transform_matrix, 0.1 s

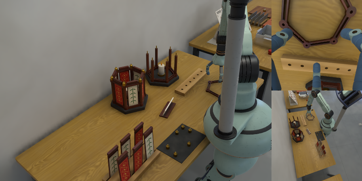R 255 -363 96, 0 0 -100, 32 95 0, 99, tips 0 -58 146, 50 29 147, -50 29 147. Base. Camera -372 1038 1069, 55 -59 -59, -75 -66 -4
matrix: -0.947 0.322 0.003 0.255 0.322 0.947 -0.001 -0.363 -0.004 0.000 -1.000 0.096; gripper: 0.099; thumb: 0.000 -0.058 0.146; index: 0.050 0.029 0.147; middle: -0.050 0.029 0.147
base: 0.000 0.000 0.000

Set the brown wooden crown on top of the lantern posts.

matrix: -0.981 0.195 0.004 0.227 0.195 0.981 0.000 -0.370 -0.004 0.000 -1.000 0.074; gripper: 0.100; thumb: 0.000 -0.057 0.147; index: 0.049 0.029 0.147; middle: -0.050 0.029 0.146
